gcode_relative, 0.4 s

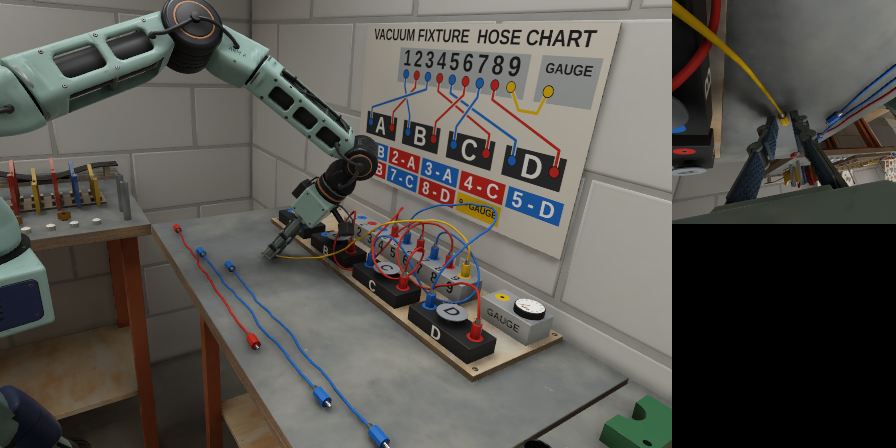R 543 20 878, -26 56 -79, -91 -41 0, 23. Base. Camera -4 -705 1287, 66 66 -36, 72 -69 6

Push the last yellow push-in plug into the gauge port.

G91 G1 X-0.1 Y0.1 Z-2.4
